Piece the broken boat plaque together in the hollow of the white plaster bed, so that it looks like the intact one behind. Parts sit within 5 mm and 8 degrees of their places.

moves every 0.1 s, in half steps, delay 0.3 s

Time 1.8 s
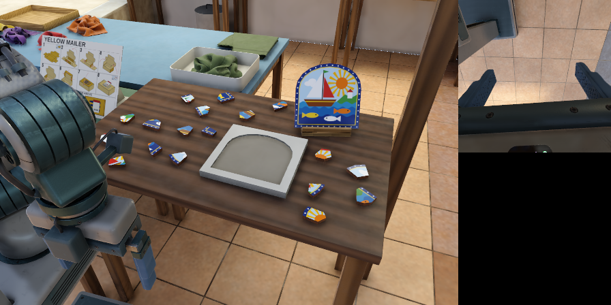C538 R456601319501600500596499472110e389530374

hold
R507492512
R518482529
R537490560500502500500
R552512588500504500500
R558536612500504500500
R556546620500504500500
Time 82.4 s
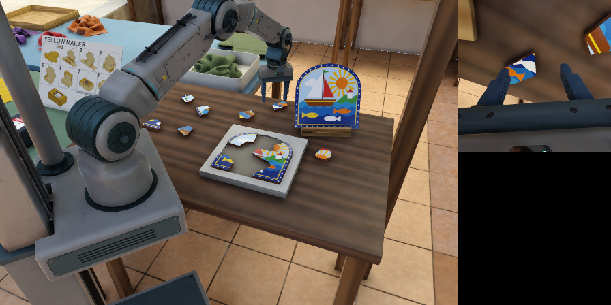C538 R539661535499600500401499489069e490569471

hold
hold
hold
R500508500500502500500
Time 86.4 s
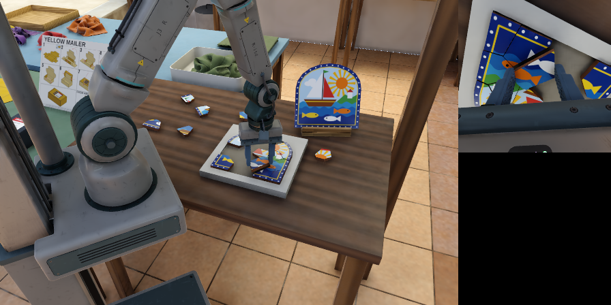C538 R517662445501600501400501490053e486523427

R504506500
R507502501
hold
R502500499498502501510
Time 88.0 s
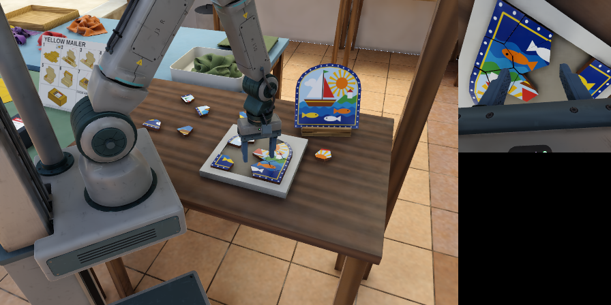C538 R515658449500600500404500473067e484521426

R455502588501402502500
R453502589501404502500
R455504588501404502500e513522527
R455504588500402500500e516526530
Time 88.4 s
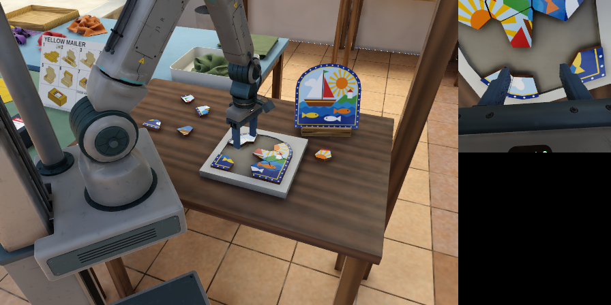C538 R505656470500600500449500414067e481522433

R456504590500402500500
R455504588502404499500
R453504589503404501500
R455504588501404502500
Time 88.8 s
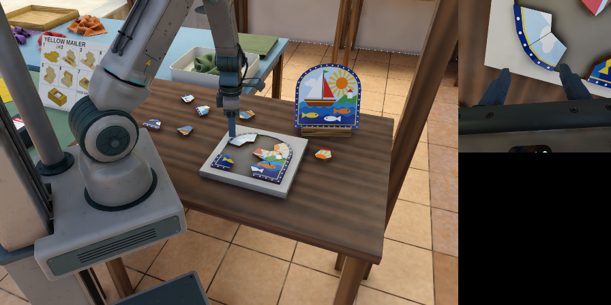C538 R496657488500600500516500401067e483527439

R455504588500402500500
R455504588500402500500
R455504588502402499500e520554541
R456508590503404501500
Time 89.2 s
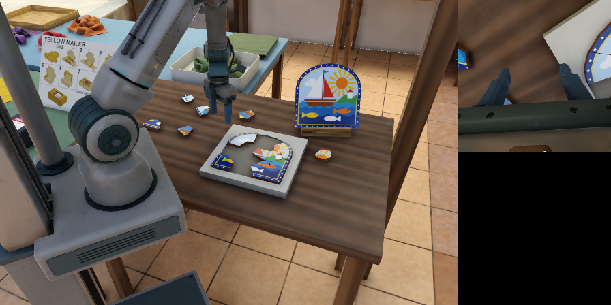C538 R486658506500600500575500433067e486534447

R458512586501406502500
R459516579500414500500
R464522567502426499500
R475528546502448499500
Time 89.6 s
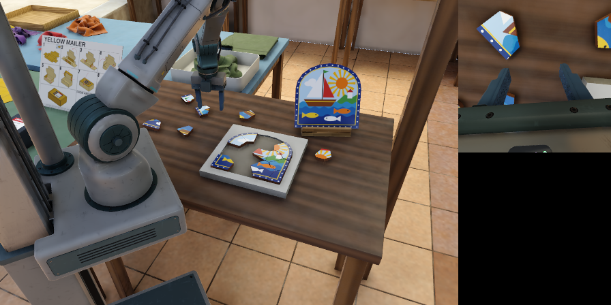C538 R477659524500600500600500495067e490546457

R487532526500470500500
R494522510500486500500
hold
hold
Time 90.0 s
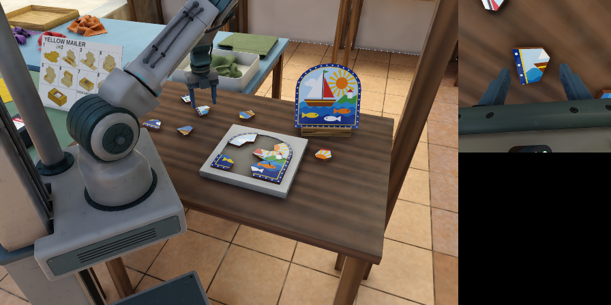C538 R472664534500600500595500533067e489554463

hold
hold
R500510500
R499518498
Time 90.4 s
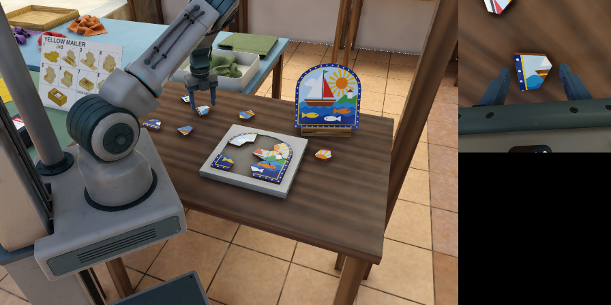C538 R471666535500600500593500536067e489557465

R499518498
R499512498500500500473
hold
hold
hold
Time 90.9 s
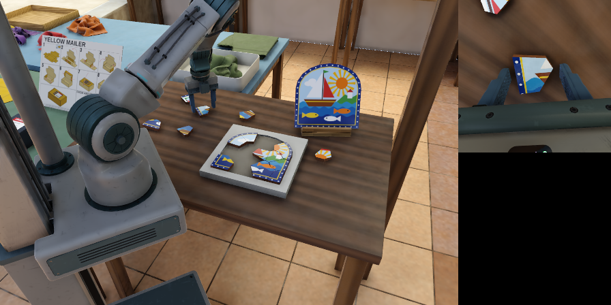C538 R471669534500600500593500536065e489558466

R499498498
R503478489500504500500
R511454474500510500500e510462467
R526444438500522500500e516438441
R541454400500532500500e518424420
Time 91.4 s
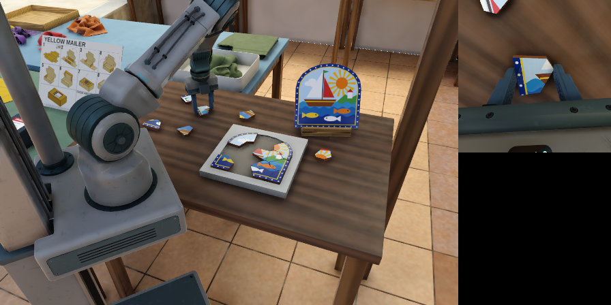C538 R471669534500600500593500536051e489557465

R549468376500540500500e515422410
R551480368500544500500
R551488368498544501500
R551490368498544501500
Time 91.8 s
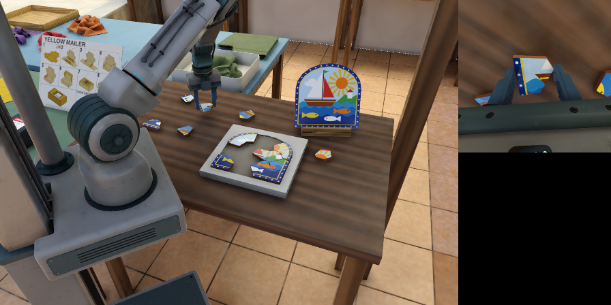C538 R477659520500600501598499519051e492543451

R551490368498544501500
R549492369500544500500
R544500380500540500500e495466428
R539508399500534500500
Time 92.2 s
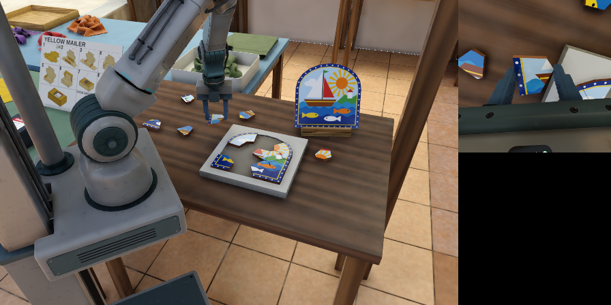C538 R488657493500600501599500488051e492530434

R527522433498522501500
R515530465498512501500
R505524488
hold
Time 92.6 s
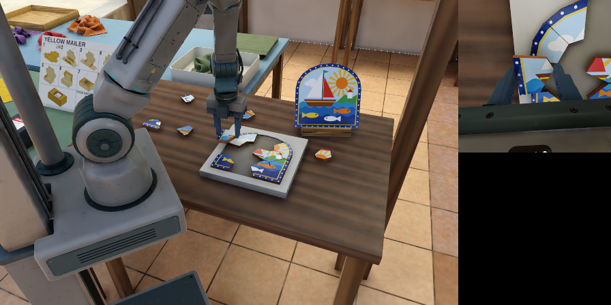C538 R496657470500600501593500463051e491525422

hold
hold
hold
R499502498502500499500
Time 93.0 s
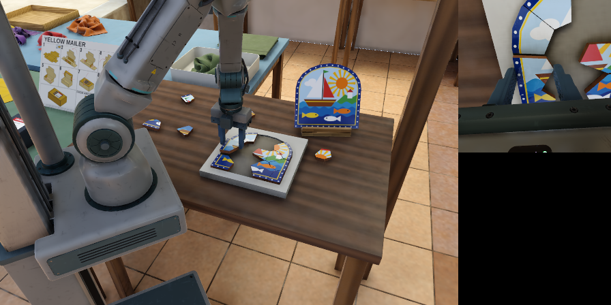C538 R497661467500600500592500460051e492527424

R499504498
R499510498502498499500
R497516499
R497518499
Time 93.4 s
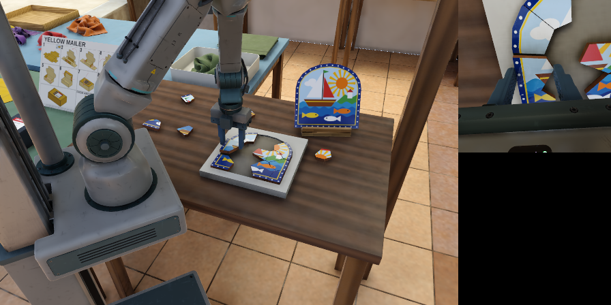C538 R497662467501600501592500460051e492526424

R500514500
R498508501
hold
R498500501
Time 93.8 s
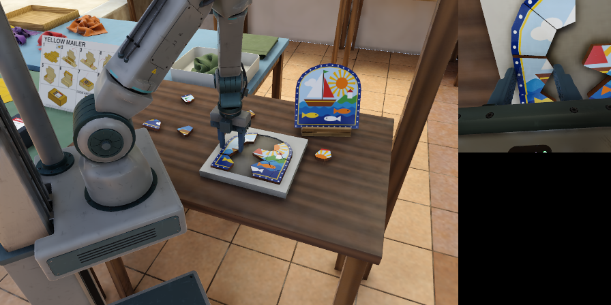C538 R497665467501600501592500461051e493528426

R500500500500500500510
R500500500500500500508
hold
hold
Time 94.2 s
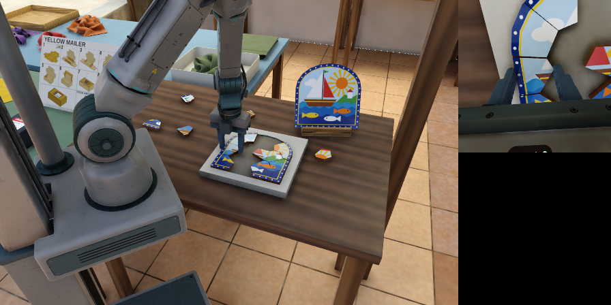C538 R497665467501600501592500461059e493528427

R500500500
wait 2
R498482501
R489466501500498500495
R446460505500488500500
R400468509500478500500
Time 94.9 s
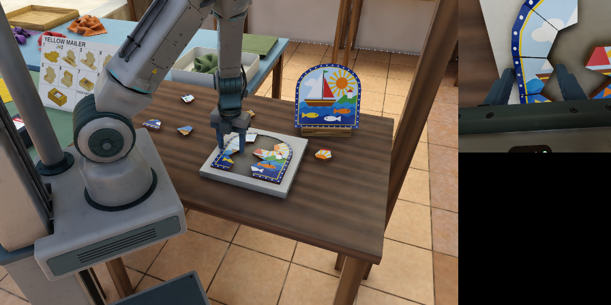C538 R497664467501600501592500461059e492528426

R369478514500470500500
R362490514500468500500e435476549
R360498515500466500500e437486557
R360502515498466501500e433492561
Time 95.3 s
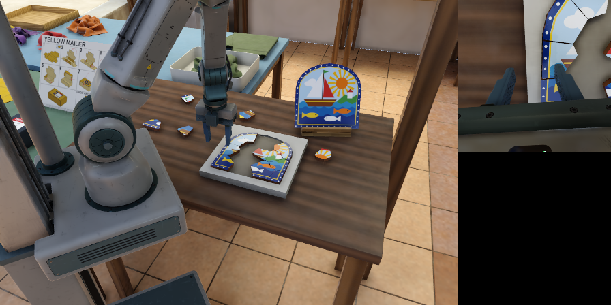C538 R484658469501600502595500470054e486522426

R360502515498468501500e429496561
R360502515498468501500e429500561
R362504514500468500500e430506561
R362504514500468500500e431512558
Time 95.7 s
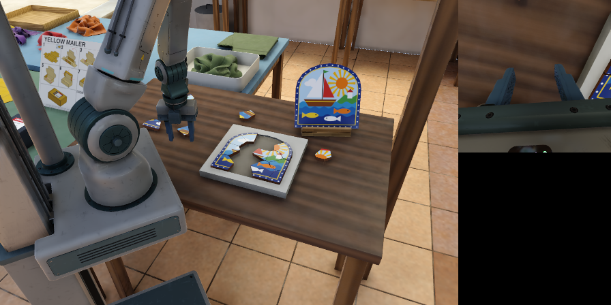C538 R452657472501600501600499496054e468518441

R360504515501468502500e435516556
R361502516499468503500e435520556
R361504516498466501500e435526556
R361504516500466500500e434532554
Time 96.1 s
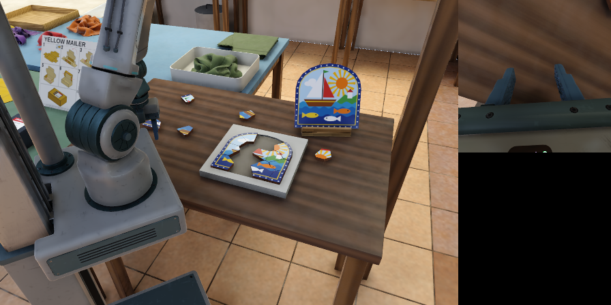C538 R427658475501600501599499516054e457519450

R362506514500468500500
R364508514501468502500
R378516514501472502500
R397524511501476502500
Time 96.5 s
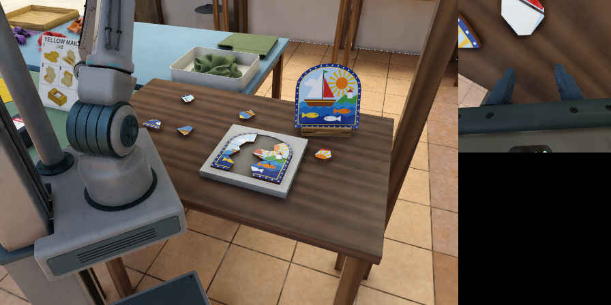C538 R395659478501600501591499541054e440527464

R429530507500484500500
R462530505500490500500
R486520503
hold
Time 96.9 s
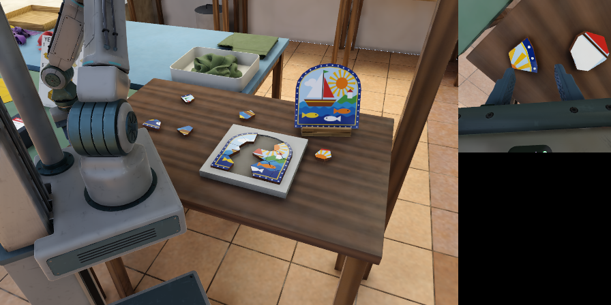C538 R373663480500600501583499556054e426536472

hold
hold
hold
R500510500
R497520499500498500500
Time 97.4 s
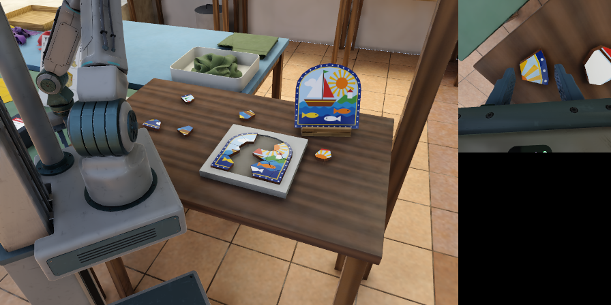C538 R371666481500600501582499557054e424538474

R497520499
R500512500500500500473
hold
hold
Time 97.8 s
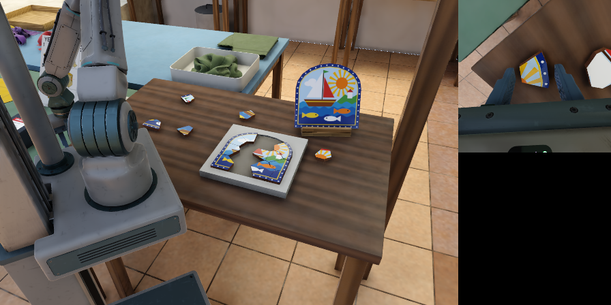C538 R371669481500600501582499558054e423540475

hold
R502496499
R515480499e526488493
R536460499
R575454500500498500500
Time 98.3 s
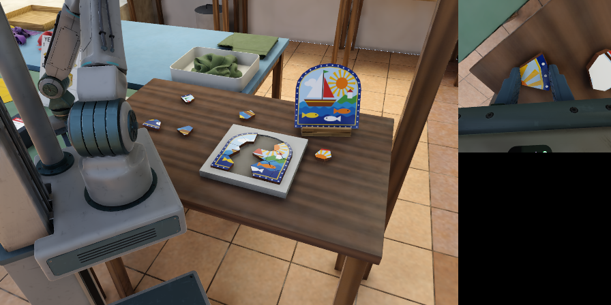C538 R371669481500600501582499557038e422540475

R610460497
R632472496498498501500
R640480497498498501500
R640488497500498500500
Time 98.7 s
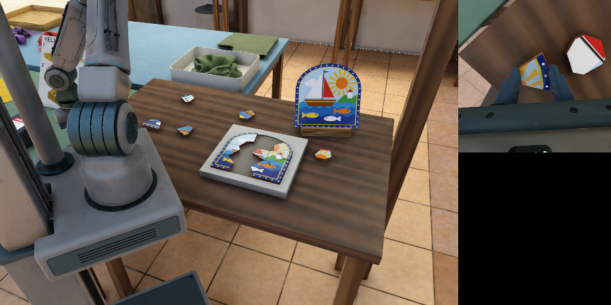C538 R381662481500600501581499558038e431535472

R640492497e592478448
R640496497500498500500
R642496498500496500500
R642498498
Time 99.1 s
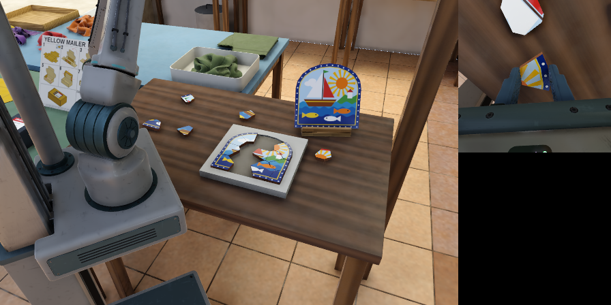C538 R409659480499600501581500559038e450526461

R640496497
R640496497499498498500
R642496498
R642498498501498497500e578516430
